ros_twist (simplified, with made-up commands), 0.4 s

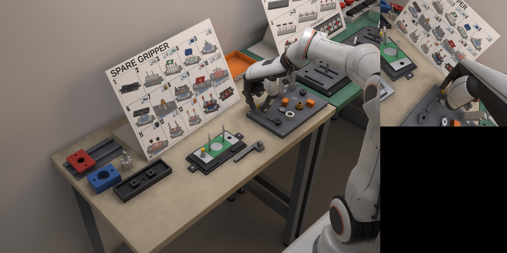R 538 -157 48, 1 0 -100, 96 28 0, 6, tips 21 47 176, 22 86 178, 9 62 106, -14 57 93, -31 55 84. Base. Camera -169 690 942, 58 -46 -67, -65 -76 -4

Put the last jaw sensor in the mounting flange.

twist: {linear: {x: 0.000, y: 0.000, z: 0.000}, angular: {x: 0.00, y: 0.00, z: 0.00}}
gripper: {position: 0.000}
thumb: {thumb_x: 0.000, thumb_y: 0.013, thumb_z: 0.000}
index: {index_x: 0.003, index_y: -0.016, index_z: 0.001}
middle: {middle_x: 0.000, middle_y: 0.000, middle_z: 0.000}
ring: {ring_x: 0.000, ring_y: 0.000, ring_z: 0.000}
little: {little_x: 0.000, little_y: 0.000, little_z: 0.000}
cmd_vel: {linear: {x: 0.000, y: 0.000}, angular: {z: 0.000}}
